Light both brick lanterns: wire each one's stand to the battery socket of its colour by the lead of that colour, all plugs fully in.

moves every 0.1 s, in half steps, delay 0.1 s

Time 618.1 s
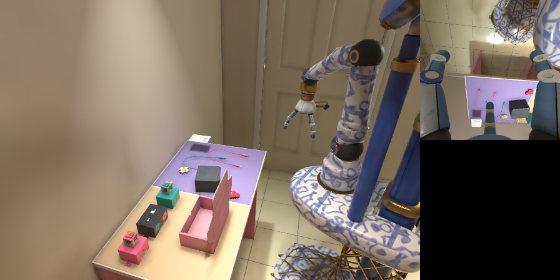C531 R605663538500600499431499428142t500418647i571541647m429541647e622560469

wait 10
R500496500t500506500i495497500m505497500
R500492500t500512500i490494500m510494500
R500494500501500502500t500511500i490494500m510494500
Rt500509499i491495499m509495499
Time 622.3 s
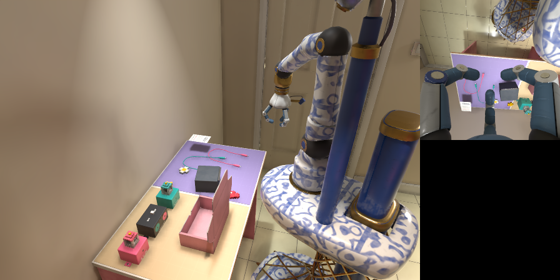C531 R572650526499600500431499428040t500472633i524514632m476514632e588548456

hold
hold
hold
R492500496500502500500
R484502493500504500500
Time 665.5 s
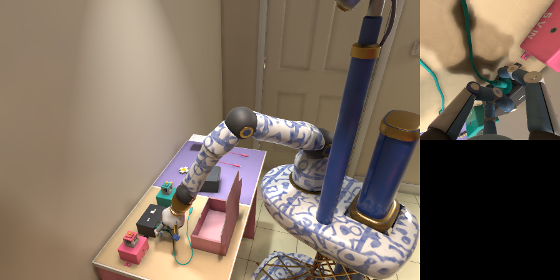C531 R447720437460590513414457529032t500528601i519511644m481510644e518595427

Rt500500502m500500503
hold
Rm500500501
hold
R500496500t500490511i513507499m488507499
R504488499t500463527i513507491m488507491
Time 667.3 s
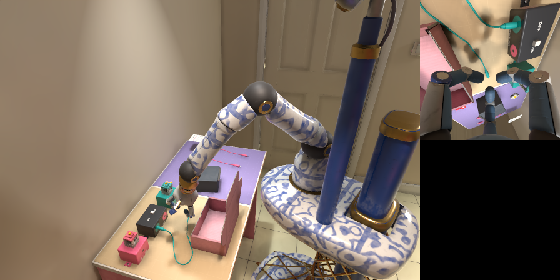C531 R467698448483594530455466582021t500481631i516509630m485509631e531577428

R545502566496558498500t500498501i503502502m497502502
R543502566496554498500
R536502558499546498500
R526502543499532498500
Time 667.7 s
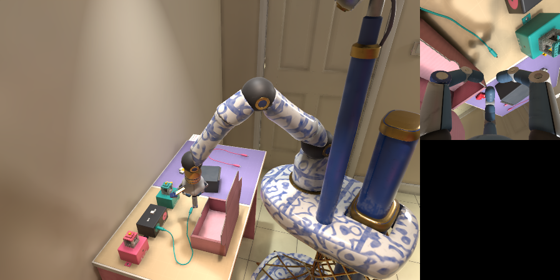C531 R477698463498595531496469595026t500479632i518511632m482510632e530575433

R516502526499520498500
R507500512500510500500
hold
hold
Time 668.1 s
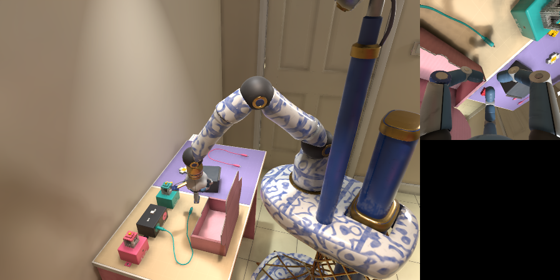C531 R480698466501595531505469595026t500479632i518511632m482511632e530575435

hold
Rt500505504
Rt500511506
Rt500517498
Rt500524486
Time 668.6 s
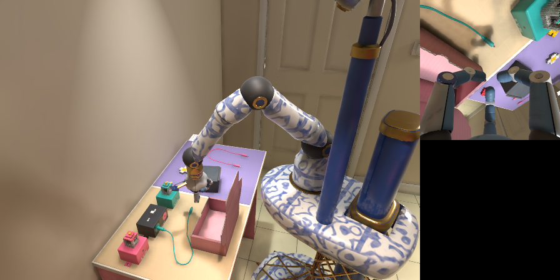C531 R480698466501595531505469595021t500486637i518511632m482511632e530575435

Rt500523485
Rt500521483
Rt500518481
Rt500516480
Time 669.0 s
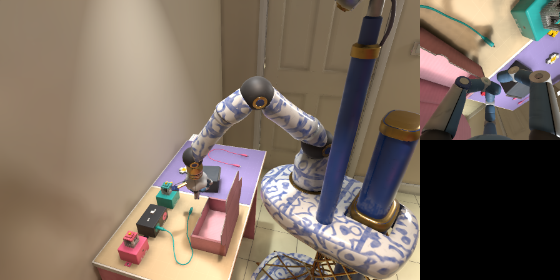C531 R480698466501595531505469595022t500514618i518511632m482511632e530575435

Rt500511486
hold
Rt500502498
hold
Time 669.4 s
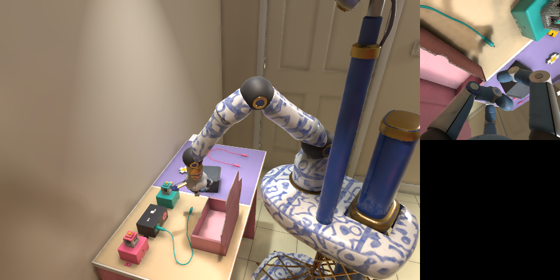C531 R480698466501595531505469595031t500528601i518511632m482511632e530575435

Rt500500501
R496508501
R490518501
R480534498
R472548498500498500500
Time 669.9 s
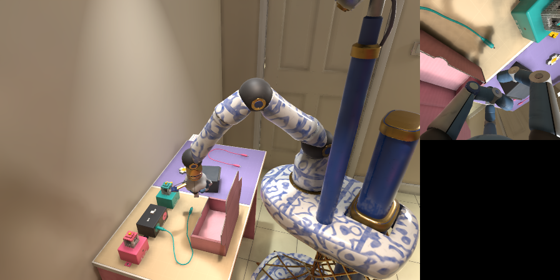C531 R479700467502595531505469595031t500528602i518511632m482511632e528577434

R469556497
R469552497
R477538498
R486524499t500501500
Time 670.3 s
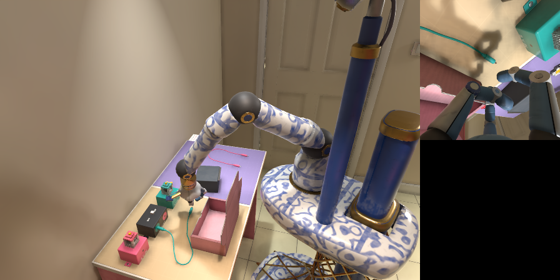C531 R472711466502595531504469595031t500528602i518511632m482511632e520587434

R494512500498498501500
hold
hold
hold
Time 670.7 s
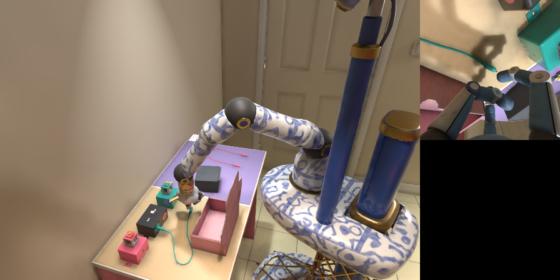C531 R470715466501595531503469595031t500529602i518511632m482511632e518590434

R499506498
R498516494
R495530488500502500500
R493540485
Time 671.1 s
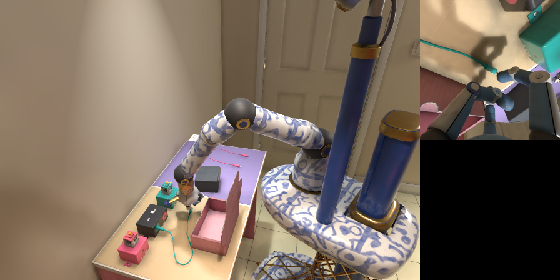C531 R470716465501595531503469595031t500529602i518511632m482511632e518592434

R493540488
R496532493
R499522496
R500512497
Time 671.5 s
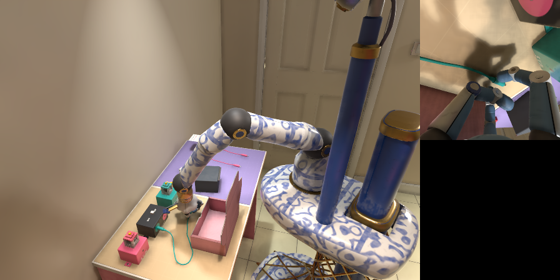C531 R469724463502595531504469595031t500529602i518511632m482511632e515599432

R500504500
hold
hold
hold
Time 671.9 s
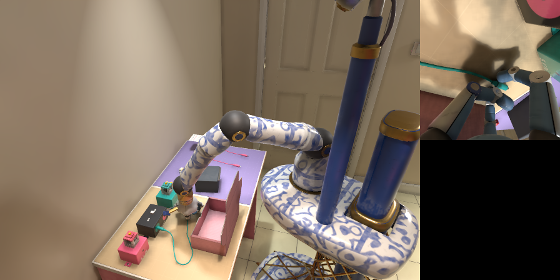C531 R469726463501595531504469595031t500529602i518511632m482511632e514600432

Ri492495502m508495502
Ri490494498m511494498
Ri489494497m511493496
Ri488493493m512493492
Ri488493494m512493492
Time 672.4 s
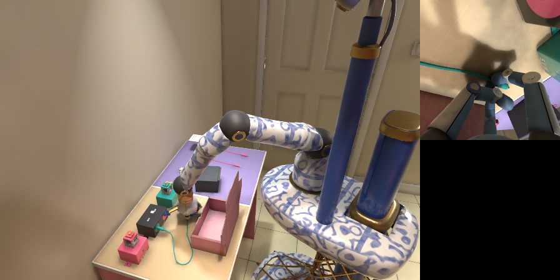C531 R469726463501595531504469595017t500529602i510505631m491504631e514600432

Rt500500499i488494492m513495491
Rt500499499i487497493
Ri488499493m512499492
hold
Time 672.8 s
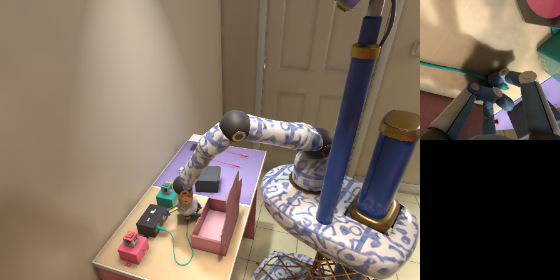C531 R469726463501595531504469595014t500528601i508501631m492500630e514600432

hold
R500490500500498500500t500501501
R500476500500494500500
R501460502500488500500
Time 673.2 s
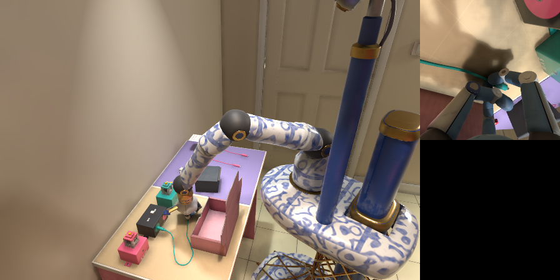C531 R469725463501595531503469595014t500528602i508501631m492500630e515599432

R503448503500482500500
R504440507500472500500
R506440513500464500500
R508450519500458500500
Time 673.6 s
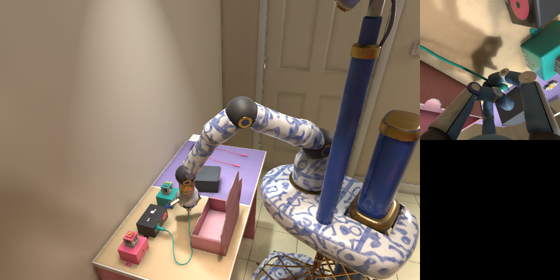C531 R469713464495595530487470594014t500529602i508501631m492500630e519590433

R507462523502456499500
R505470525500452497500
R506472526499452498500
R508474528499452498500
